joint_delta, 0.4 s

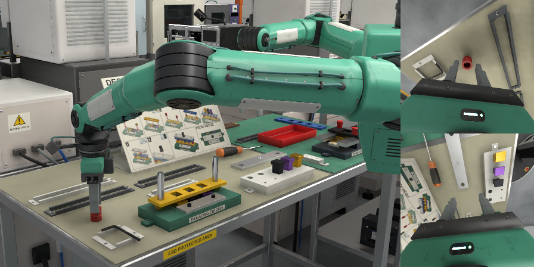R joints 104 59 -98 128 -82 89 8, 446 -249 184, 0 0 -100, -86 50 0, 56. L joints 98 26 -121 70 -73 68 -119, 721 215 41, 0 1 -100, 38 -93 -1, 41. Torso joints 610. Base. Camera 181 1216 522, 27 -93 -27, -96 -28 1

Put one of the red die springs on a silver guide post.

L490493486492504480498500 B500500500
